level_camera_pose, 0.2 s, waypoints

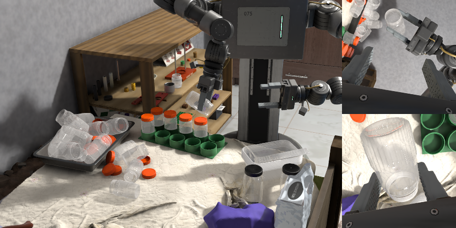R 92 673 1444, -24 97 -7, 44 17 88, 54. L 314 655 1465, -100 0 -4, 1 -98 -22, 76. Base. Camera 923, -2 44 90, 100 5 0
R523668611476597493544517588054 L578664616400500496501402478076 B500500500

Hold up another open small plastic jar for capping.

R534664614475597498533511594046 L579664616400500496501402478076 B500500499
